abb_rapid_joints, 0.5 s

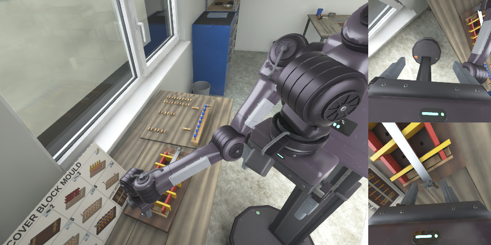R joints 39 -2 19 42 52 -72 106, 580 -341 92, 0 -1 -100, -15 99 -1, 54. L joints 159 4 -126 111 -34 55 -157, 376 -24 520, 0 0 -100, 0 -100 0, 110. Torso joints 896. Base. Camera 602 56 854, -38 -64 -66, -84 55 -5
T_ROB_R: MoveAbsJ [39.1,-1.8,19.5,42.3,52.4,-72.4,106.2], vmax, fine, tool0;
T_ROB_R: g_MoveTo 53.7;
T_ROB_L: MoveAbsJ [159.1,3.6,-125.7,110.5,-34.4,54.6,-157.2], vmax, fine, tool0;
T_ROB_L: g_MoveTo 110.0;
Set_torso [896.4];
Set_base [0.0,0.0,0.0];

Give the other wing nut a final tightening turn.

T_ROB_R: MoveAbsJ [31.2,2.5,11.4,51.6,28.2,-81.3,73.3], vmax, fine, tool0;
T_ROB_L: MoveAbsJ [159.0,3.6,-125.7,110.5,-34.4,54.7,-157.3], vmax, fine, tool0;
Set_base [0.1,0.1,0.0];
